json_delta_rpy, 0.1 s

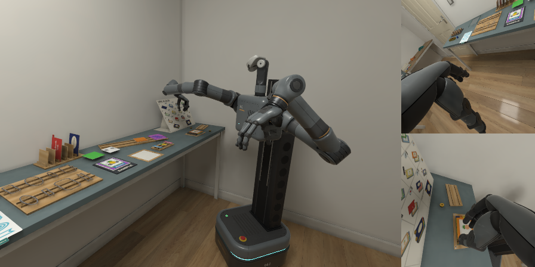R 385 -566 1003, 5 -9 -99, -98 -20 -3, 23, tips 17 25 123, 25 64 124, 6 65 125, -13 40 66. L 386 468 1045, 0 0 -100, -100 0 0, 96, tips 17 13 122, 29 -106 123, 6 -107 125, -18 -107 121. Base. Camera 789 1027 1257, -33 -91 -27, -94 33 3

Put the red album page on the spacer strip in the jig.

{"right": {"grip": 0.22, "thumb": {"thumb_x": 0.0, "thumb_y": 1.2, "thumb_z": -0.6}, "ring": {"ring_x": 0.0, "ring_y": -0.1, "ring_z": -1.0}}, "base": {"forward": 4.4, "left": 0.0, "turn_left": 0.7}}
